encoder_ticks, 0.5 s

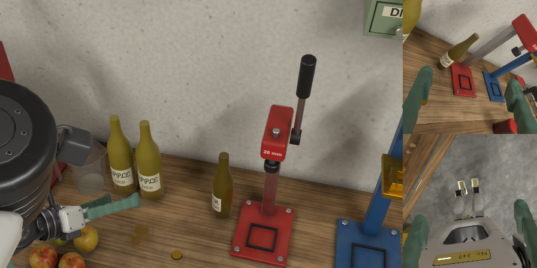R joints 165 8 -128 70 66 115 -68, 346 -74 750, 0 0 -100, 0 -100 0, 124. L joints 56 52 -54 132 -53 -85 -18, 567 313 324, 93 17 -34, 35 -74 58, 106. Torso joints 590. Camera 386 -391 1183, 36 64 -68, 87 -50 -1
3927,2140,596,2849,2796,3358,1280,124,2689,2636,1434,3555,1443,1079,1843,106,590

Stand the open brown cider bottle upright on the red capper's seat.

3927,2140,595,2850,2797,3358,1280,124,2820,2532,1327,3341,1389,1076,1717,90,590
